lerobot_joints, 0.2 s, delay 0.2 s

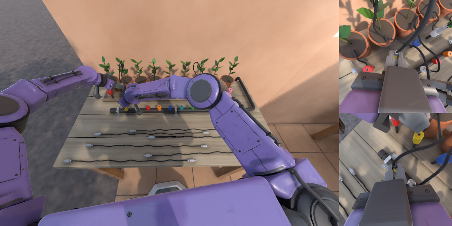R joints 104 -16 44 59 -59 -24 31, 617 184 102, 44 47 -76, 72 -69 0, 12. L joints 106 27 39 58 -5 -39 -45, 732 204 134, 45 -46 -76, -72 -70 0, 12. Torso joints 772. Base. Camera 122 -10 658, 57 -9 -82, -15 -99 0
{"right_j1.pos": 104.4, "right_j2.pos": -15.5, "right_j3.pos": 44.2, "right_j4.pos": 59.0, "right_j5.pos": -59.1, "right_j6.pos": -23.7, "right_j7.pos": 31.0, "right_grip.pos": 13, "left_j1.pos": 106.4, "left_j2.pos": 26.7, "left_j3.pos": 39.0, "left_j4.pos": 58.2, "left_j5.pos": -5.2, "left_j6.pos": -38.7, "left_j7.pos": -45.3, "left_grip.pos": 13, "t1.pos": 772.5, "forward.pos": 0.0, "left.pos": 0.0, "turn_left.pos": 0.0}

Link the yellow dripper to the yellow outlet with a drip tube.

{"right_j1.pos": 103.7, "right_j2.pos": -15.9, "right_j3.pos": 43.5, "right_j4.pos": 58.6, "right_j5.pos": -59.6, "right_j6.pos": -22.9, "right_j7.pos": 31.2, "right_grip.pos": 0, "left_j1.pos": 105.3, "left_j2.pos": 26.5, "left_j3.pos": 39.3, "left_j4.pos": 57.4, "left_j5.pos": -5.1, "left_j6.pos": -38.8, "left_j7.pos": -45.7, "left_grip.pos": 0, "t1.pos": 772.3, "forward.pos": 0.0, "left.pos": 0.0, "turn_left.pos": 0.0}
